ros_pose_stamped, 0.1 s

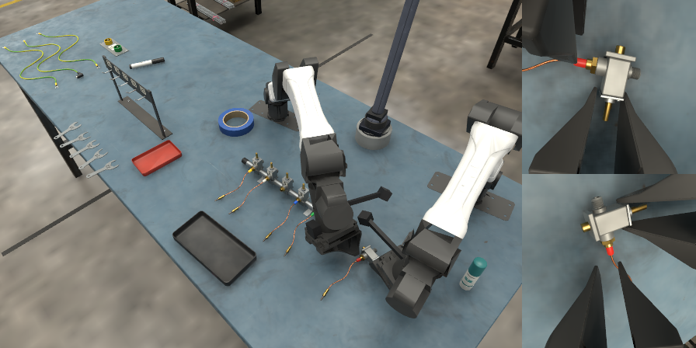R 395 143 42, 16 34 -93, 40 84 37, 18. L 379 197 16, -17 -32 -93, -92 39 3, 23. Camera 867 305 814, -51 -45 -73, -60 80 -7
right_pose: {position: {x: 0.3948, y: 0.1432, z: 0.0418}, orientation: {x: 0.214, y: 0.958, z: 0.186, w: 0.041}}
right_gripper: {position: 0.0179}
left_pose: {position: {x: 0.3795, y: 0.1967, z: 0.0161}, orientation: {x: 0.544, y: -0.819, z: 0.087, w: 0.162}}
left_gripper: {position: 0.0232}

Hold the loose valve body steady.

right_pose: {position: {x: 0.3947, y: 0.1454, z: 0.0381}, orientation: {x: 0.213, y: 0.958, z: 0.185, w: 0.040}}
left_pose: {position: {x: 0.3785, y: 0.1940, z: 0.0152}, orientation: {x: 0.543, y: -0.818, z: 0.093, w: 0.166}}
left_gripper: {position: 0.0084}
